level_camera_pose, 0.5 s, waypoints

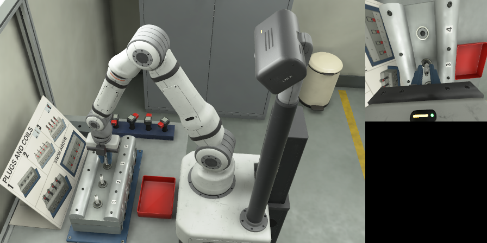R -256 1190 962, 0 100 0, 100 0 -10, 17. Base. Camera 1341, 2 71 70, 100 -2 0
R436797490500600500600500490017 B500500500

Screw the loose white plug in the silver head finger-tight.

R436797491500600500579500561000
